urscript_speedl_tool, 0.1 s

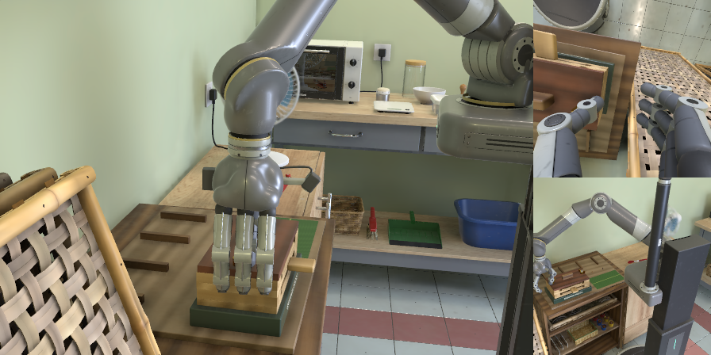R -19 401 839, 0 100 0, -4 0 -100, 59, tips 0 -43 176, 30 39 178, 0 39 179, -30 38 178. Base. Camera 545, 1 30 96, 100 -3 0

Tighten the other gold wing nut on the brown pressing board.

speedl(in_tool([-0.095, -0.020, 0.002, 0.01, 0.01, -0.04]), a=5)
rq_move(162)
set_thumb([0.000, 0.000, 0.000])
set_index([0.000, 0.000, 0.000])
set_middle([0.000, 0.000, 0.000])
set_ring([0.000, 0.000, 0.000])
set_base([0.000, 0.000, 0.00])
